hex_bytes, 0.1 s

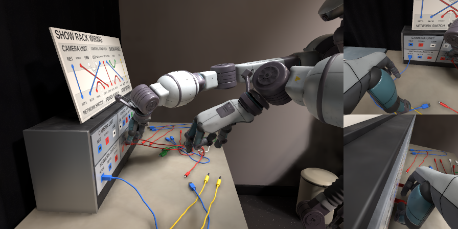R -181 386 955, -36 93 -7, 17 14 97, 8, tips 24 38 133, 26 78 135, 9 54 92. L 91 264 631, -16 88 45, 94 0 34, 47, tips 21 -12 154, 22 -104 155, 9 -54 93. Base. Camera 1275, 0 26 97, 100 1 0

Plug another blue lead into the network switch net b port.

7D583D71980880F7BEE078007CB80080082980080080080091C8398828008008009B1800800800800800800800800800800800800
